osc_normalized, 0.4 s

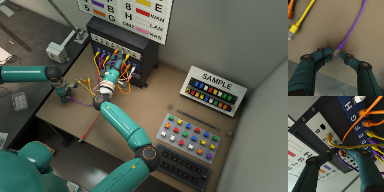R 672 -40 293, 98 21 1, -11 53 -84, 12, tips 0 -6 145, 12 12 143, -12 34 147. L 474 184 17, -1 1 -100, -87 -49 0, 19, tips 0 19 146, 12 -18 147, -12 -17 146. Base. Camera 160 -395 1171, 40 17 -90, 46 -89 3

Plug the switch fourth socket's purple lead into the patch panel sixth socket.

[-0.032, -0.016, 0.006, -0.020, 0.224, 0.195, 1.00, 0.000, 0.000, 0.000, 0.000, 0.000, 0.000, 0.000, 0.000, 0.000, 0.000, 0.000, 0.000, 0.000, 0.000, 0.000, 0.68, 0.000, 0.000, 0.000, 0.000, 0.000, 0.000, 0.000, 0.000, 0.000, 0.000, 0.000, 0.000]
